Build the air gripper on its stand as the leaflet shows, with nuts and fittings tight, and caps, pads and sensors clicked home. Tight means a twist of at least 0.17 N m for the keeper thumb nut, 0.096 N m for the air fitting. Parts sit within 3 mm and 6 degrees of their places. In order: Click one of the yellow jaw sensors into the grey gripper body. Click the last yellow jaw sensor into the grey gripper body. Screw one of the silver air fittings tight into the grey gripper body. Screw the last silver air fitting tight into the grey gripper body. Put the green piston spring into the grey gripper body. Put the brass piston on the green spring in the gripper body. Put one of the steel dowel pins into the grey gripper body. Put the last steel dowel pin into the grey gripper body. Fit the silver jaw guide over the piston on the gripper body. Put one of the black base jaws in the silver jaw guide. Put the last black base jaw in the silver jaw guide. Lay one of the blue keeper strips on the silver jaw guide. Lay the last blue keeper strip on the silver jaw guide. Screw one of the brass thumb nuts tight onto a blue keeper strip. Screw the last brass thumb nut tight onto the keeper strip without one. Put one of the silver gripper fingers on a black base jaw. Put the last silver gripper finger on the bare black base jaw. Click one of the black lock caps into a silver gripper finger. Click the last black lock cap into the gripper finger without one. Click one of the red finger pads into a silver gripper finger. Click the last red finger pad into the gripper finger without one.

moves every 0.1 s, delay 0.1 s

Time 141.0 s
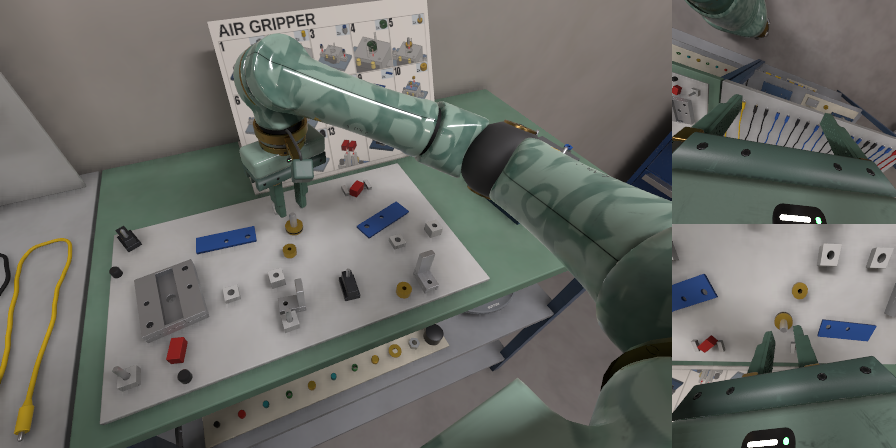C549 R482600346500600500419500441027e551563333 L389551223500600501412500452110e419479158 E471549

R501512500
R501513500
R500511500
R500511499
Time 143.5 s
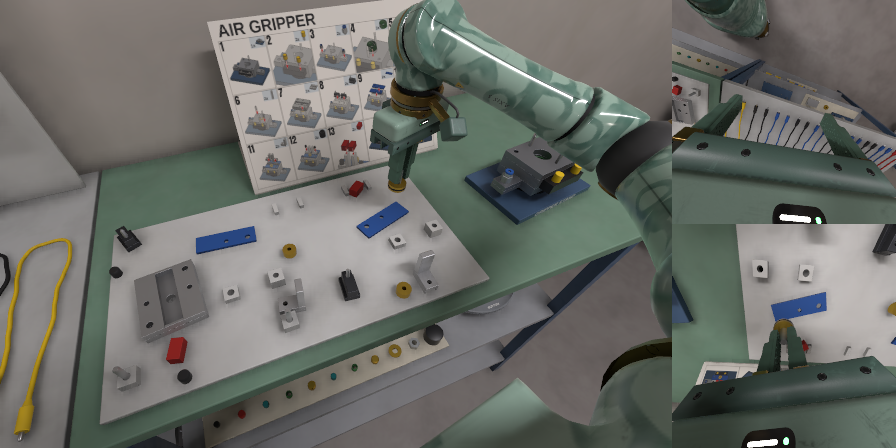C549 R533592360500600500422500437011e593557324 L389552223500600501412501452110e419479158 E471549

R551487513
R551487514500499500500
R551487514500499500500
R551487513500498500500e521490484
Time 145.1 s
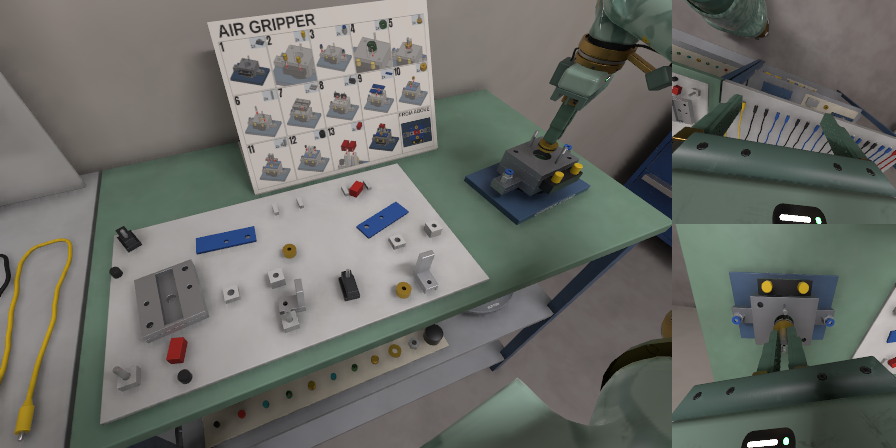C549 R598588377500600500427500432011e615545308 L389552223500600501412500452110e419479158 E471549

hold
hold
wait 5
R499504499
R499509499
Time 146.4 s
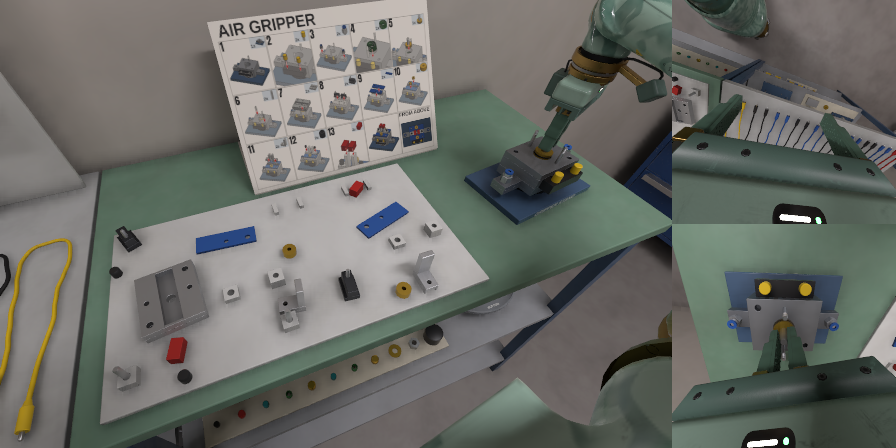C549 R597591377500600500427500432011e615546308 L389552223500600501412500452110e419479158 E471549

hold
hold
R500503499
R500507499
R500507500
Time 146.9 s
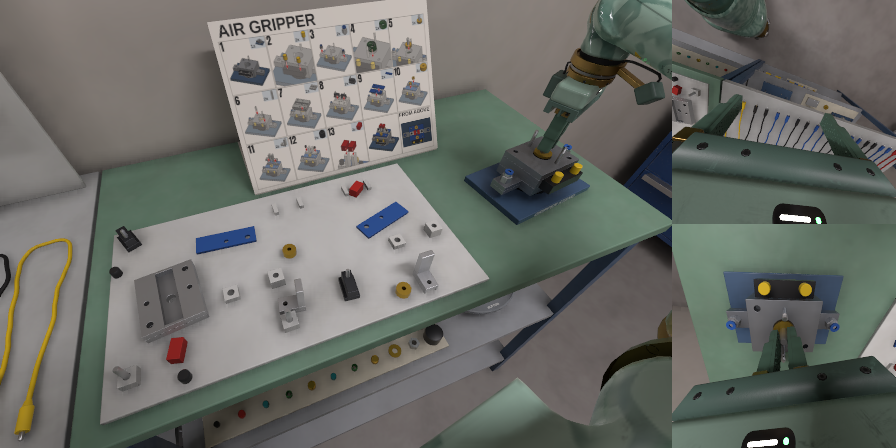C549 R597593377500600500427500432011e615546307 L389552223500600501412500452110e419479158 E471549

R500505500
hold
hold
R500502500500500500500
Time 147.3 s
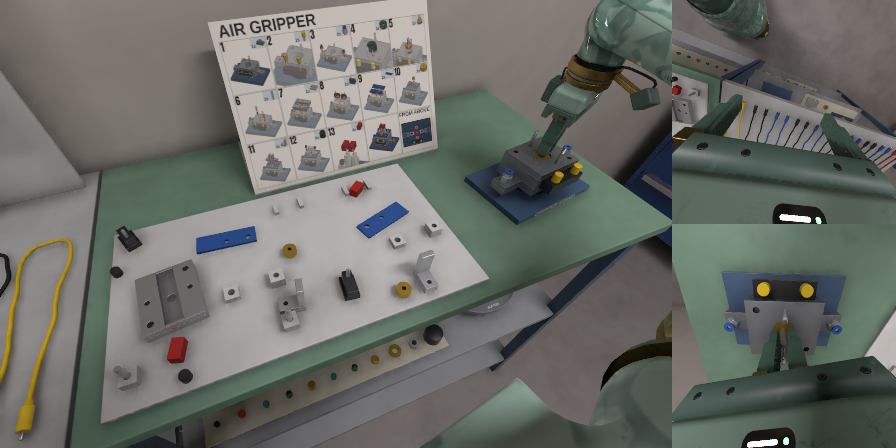C549 R597594377500600500427500432011e615546307 L389552223500600501412500452110e419479159 E471549

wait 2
R500501500
R500501500500500500510
hold
R500500499
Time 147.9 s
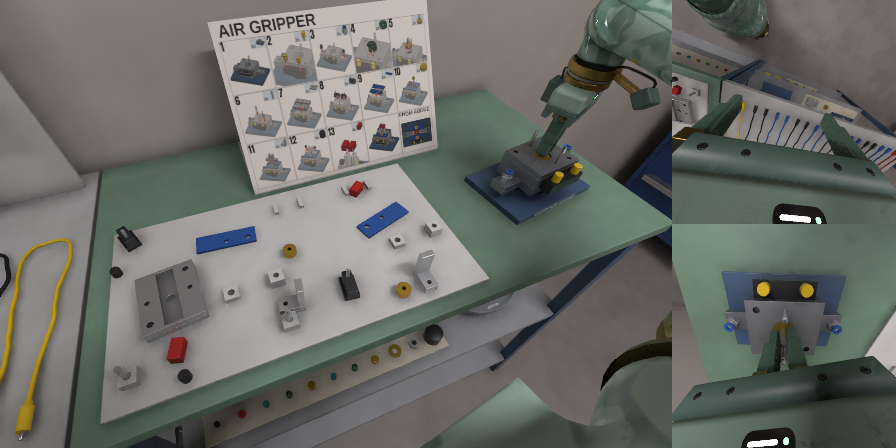C549 R597594377500600500427500432021e615546307 L389552223500600501412500452110e419479158 E471549

R500499499
R500497499
R500488500
R498477499500499500500
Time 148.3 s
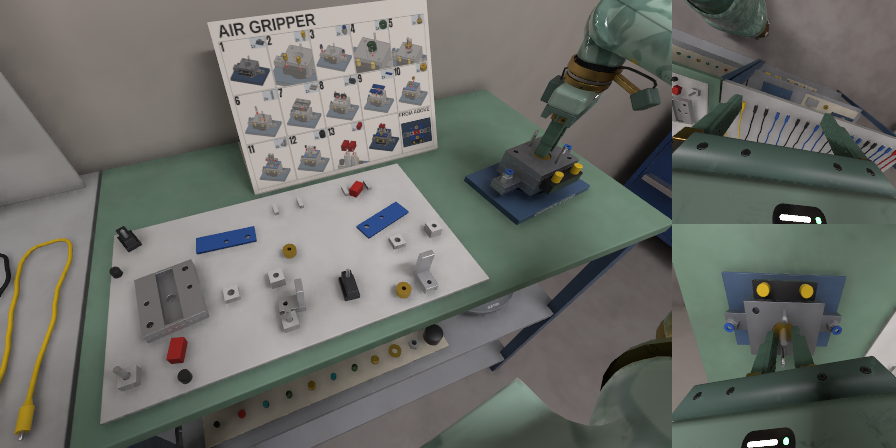C549 R597593377500600500427500432021e615546307 L389552223500600501412500452110e419479158 E471549

R487475491500496500503
R475479482500492500500
R464489475500489500500
R457498471499487500500
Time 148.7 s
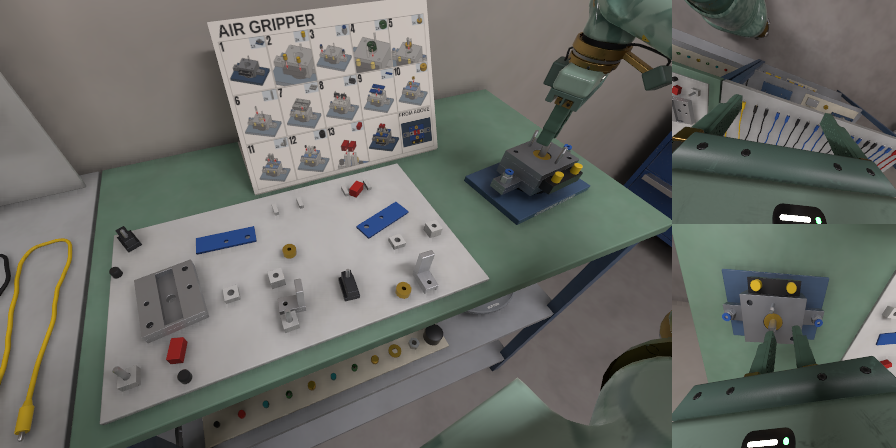C549 R590584372500600501433501426024e617542305 L389552223500600501412500452110e419479158 E471549

R454502469499486500500
R454503468499486500500
R454503468499486501500
R454502468499486501500
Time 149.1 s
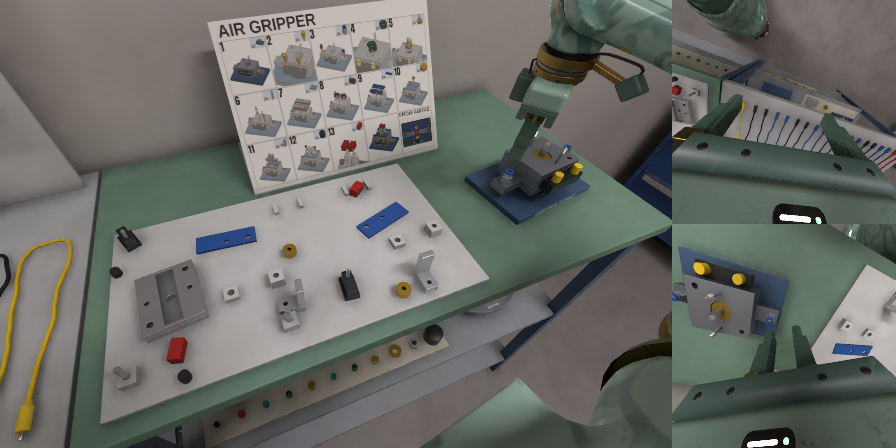C549 R571585359501600500449501414024e617542306 L389552223500600501412500452110e419479158 E471549

R453502469499486501500
R453503469500486500500
R454503469500486500500
R453503468499486500500
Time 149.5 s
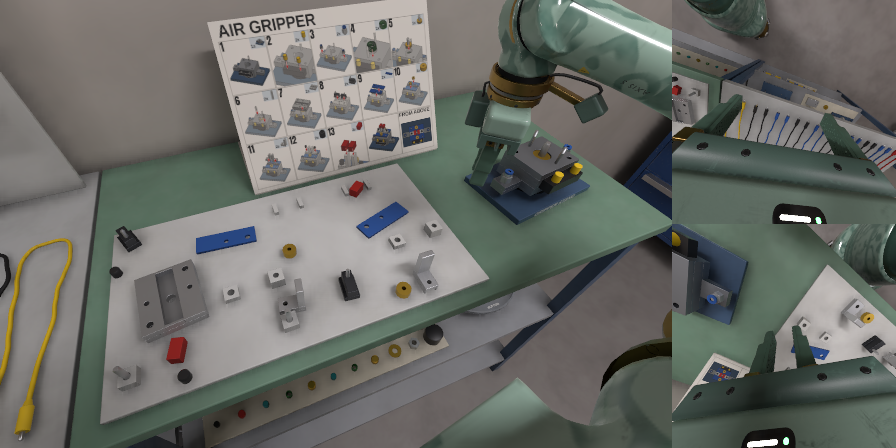C549 R551586346501600501467501406024e610549312 L389552223500600501412500452110e419479158 E471549

R453502468499486501500
R454502469499486501500
R454502469500486500500e465505525
R454502469500486500500e461501525
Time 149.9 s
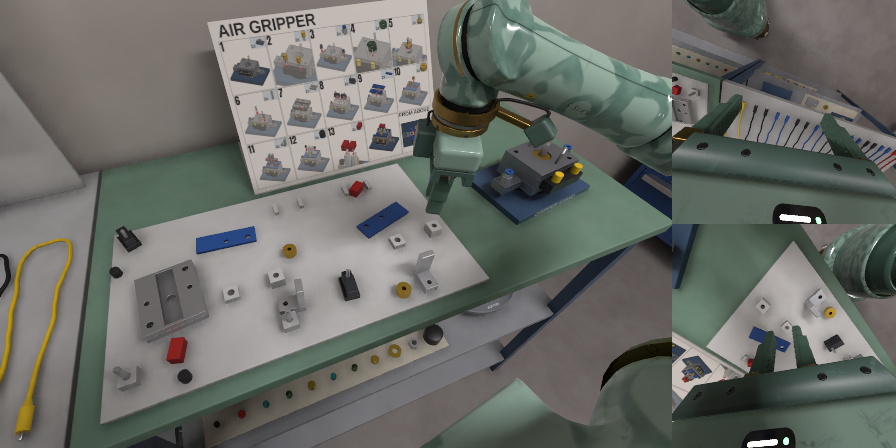C549 R531587333500600500488500401024e597554323 L389552223500600501412500452110e419479158 E471549

R454502469499486500500e457498524
R454502469499486501500e454498522
R454502469500486501500e449500519
R454502469500486500500e445503515
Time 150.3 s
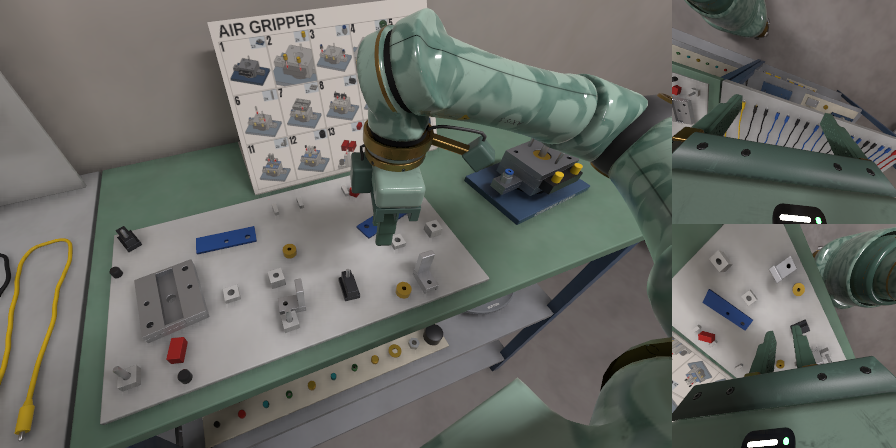C549 R511588320500600501509500400024e576553332 L389551223500600501412500452110e419479158 E471549

R454501469499486500500e444504511
R455503469499487501500e444501506
R460508472499488501500e452502502
R466513477500490501500e460509497
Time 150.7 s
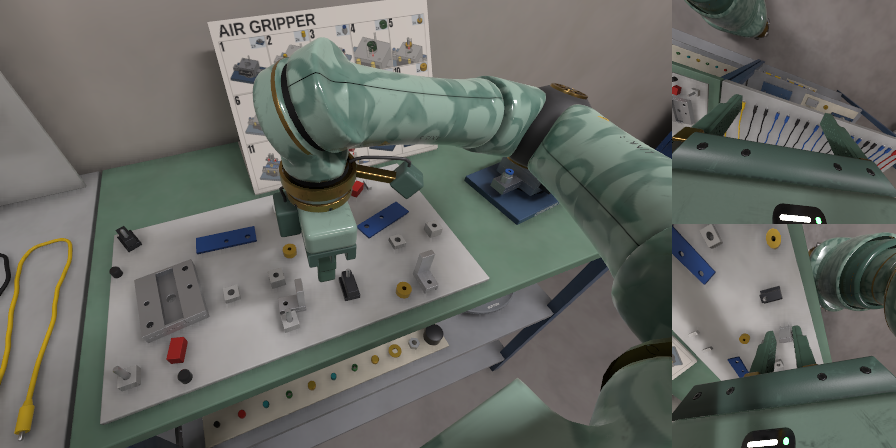C549 R492589307501600500528500404024e553553335 L389552223500600501412500452110e419479158 E471549

R479518486500494501500
R491520494
R498514499
hold
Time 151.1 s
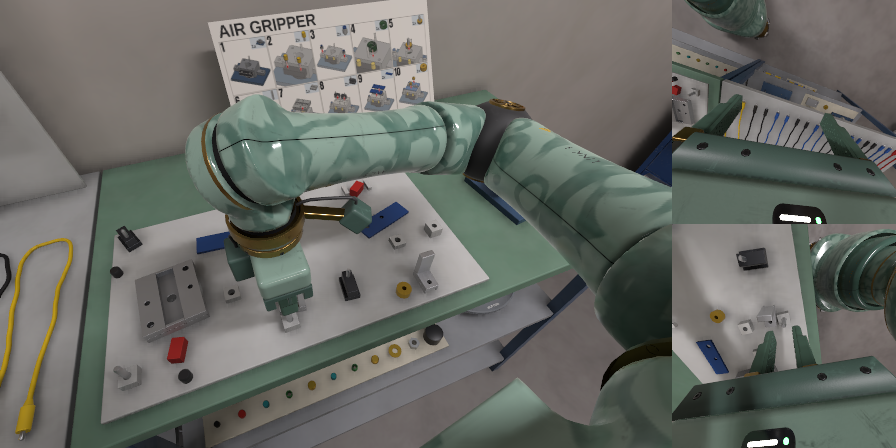C549 R485597302501600500535500406024e547559334 L389552223500600501412500452110e419479158 E471549

hold
hold
hold
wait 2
R500508500
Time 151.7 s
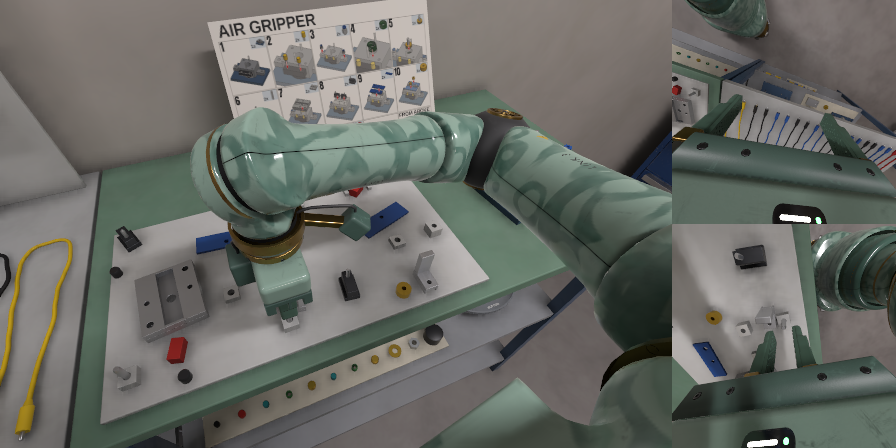C549 R485597302500600500535500406024e547560333 L389552223500600501412500452110e419479158 E471549

R500516500
R500519500
R500517500
R500514500e503517494
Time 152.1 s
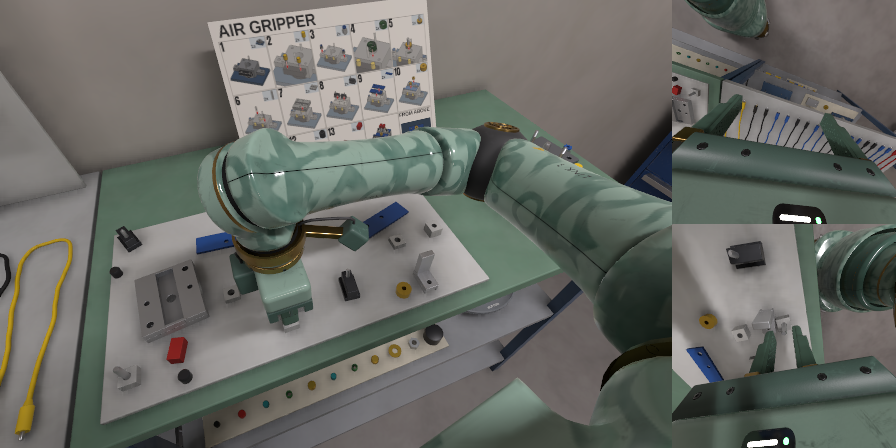C549 R485604302500600500535500406024e548566331 L389552223500600501412500452110e419479158 E471549

R501511500
R500507500
hold
R500500499
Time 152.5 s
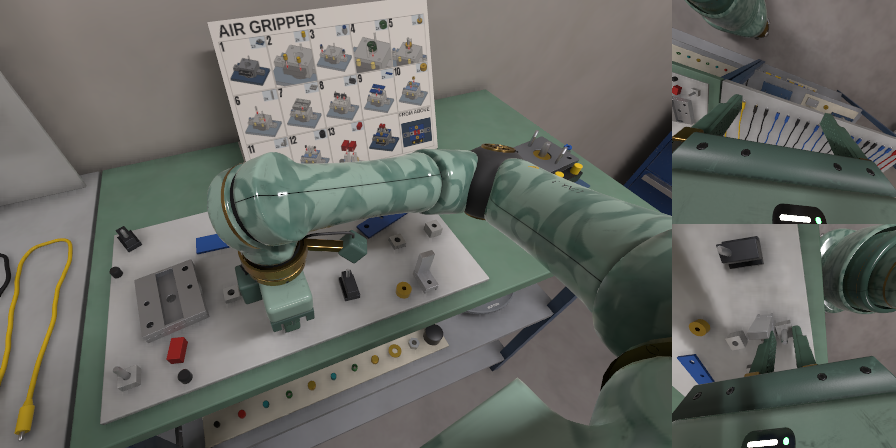C549 R485608302500600500535500406024e549570330 L389552223500600501412500452110e419479158 E471549

R501499499500500500476
hold
hold
R500500500
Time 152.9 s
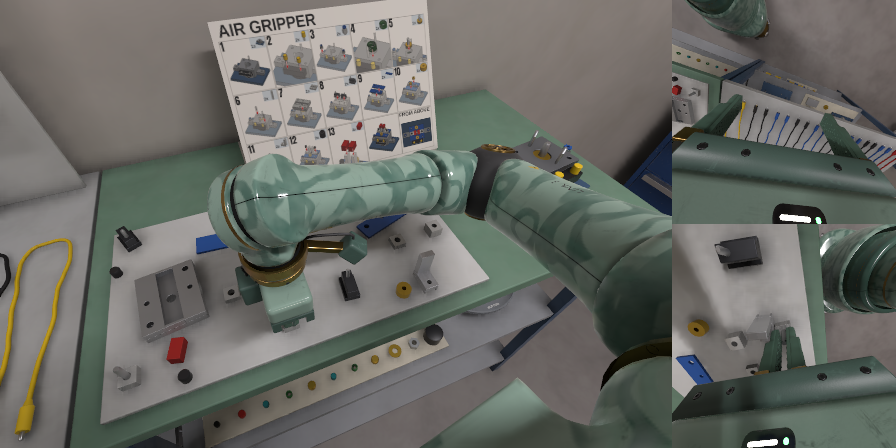C549 R485607302500600500535500406007e549570330 L389552223500600501412500452110e419479158 E471549

R500498500
R500487500
R500475500
R503465501
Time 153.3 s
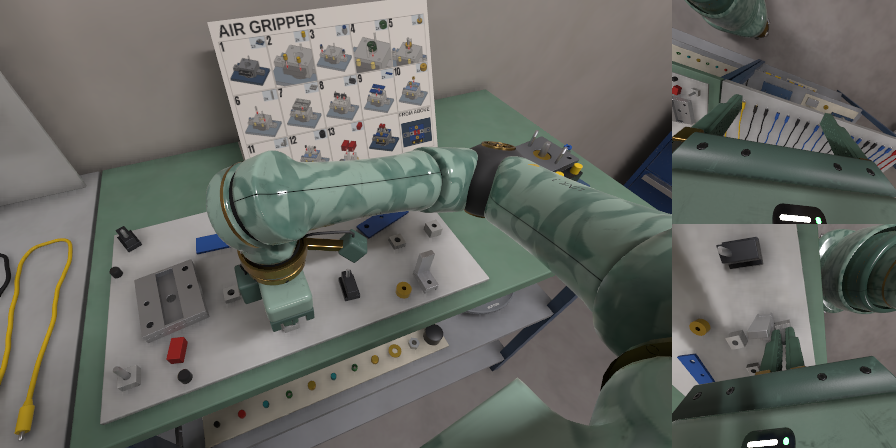C549 R485604302500600500535500406007e548565332 L389552223500600501412500452110e419479158 E471549

R507461504e502467510
R516463511499499500500
R526469519
R536479527500499500500
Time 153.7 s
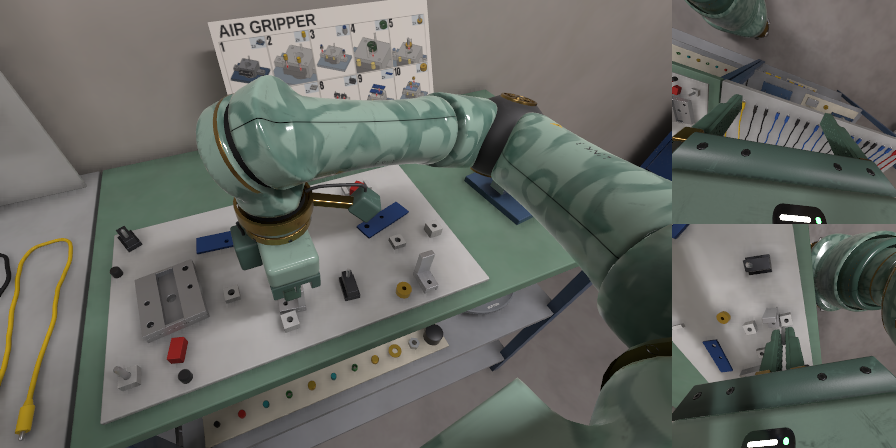C549 R489589306499600500536500407007e555552336 L389552223500600501412501452110e419479158 E471549

R542489532500498499500
R545495534500498499500
R545497535
R546498535500498500500
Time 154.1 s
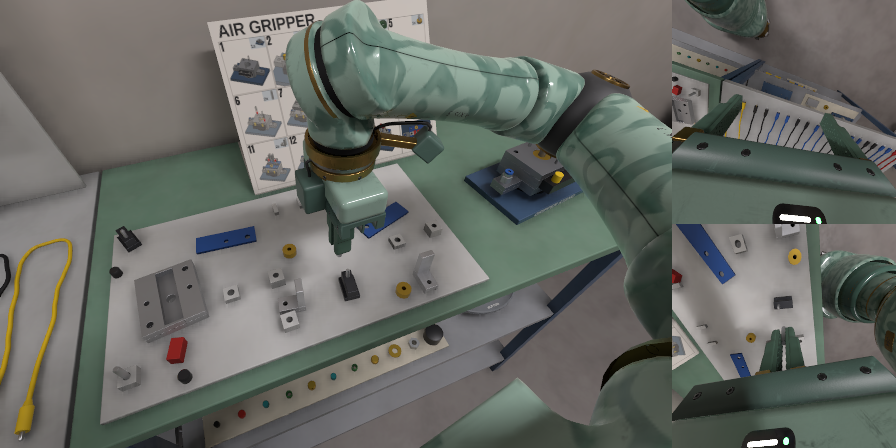C549 R507584319499600500538500408007e578549333 L389552223500600501412501452110e419479158 E471549

R547498535
R547498535501498499500
R546498535
R546497535501499500500
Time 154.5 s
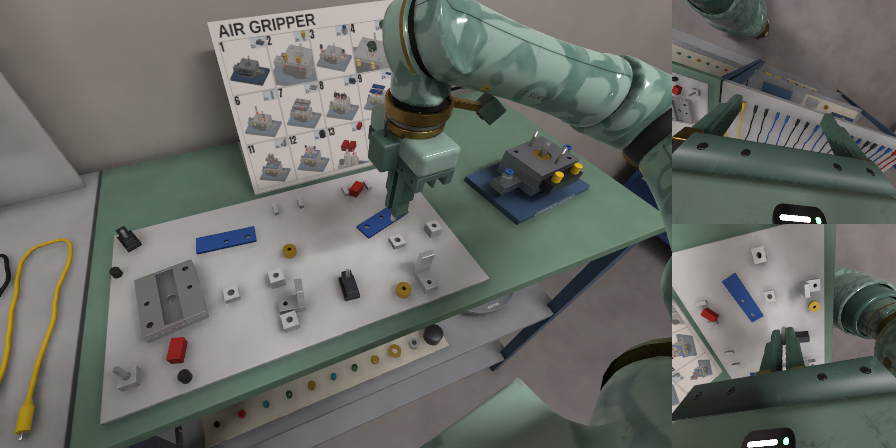C549 R529583335500600500541500409007e597548324 L389552223500600501412501452110e419479158 E471549

R547497535501498500500
R546497535
R546498535501499499500
R546498535500498499500
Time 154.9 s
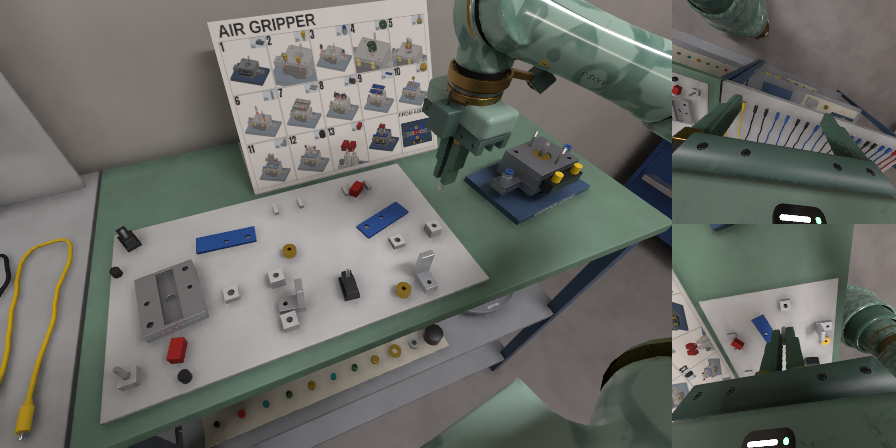C549 R546582349499600500543500410007e608546315 L389552223500600501412501452110e419479158 E471549

R547497535
R546497535501499500500
R545498535501498500500
R546497535
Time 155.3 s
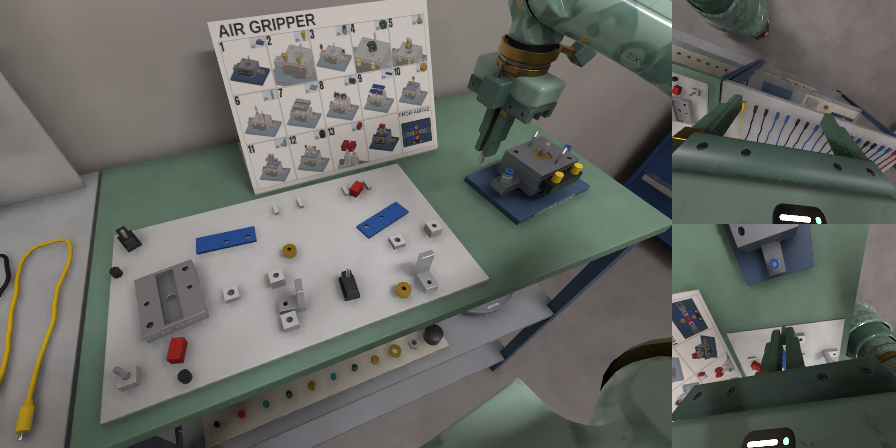C549 R565581363499600499545500411007e612544311 L389552223500600501412501452110e419479158 E471549

R545499534501499499500
R539505530502499499500
R531512524501499499500
R519517514501499499500e496511503
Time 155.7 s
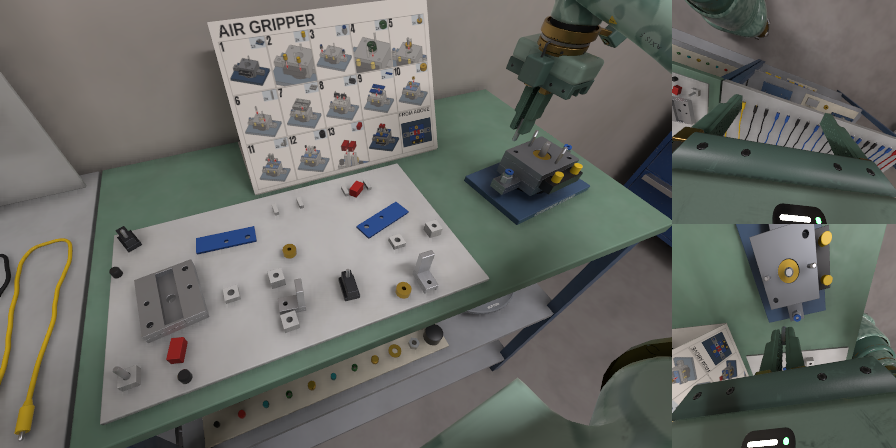C549 R583582377499600499547500412007e610545313 L389552223500600501412501452110e419479158 E471549

R507519506e499511499
R502513501e501505498
hold
hold
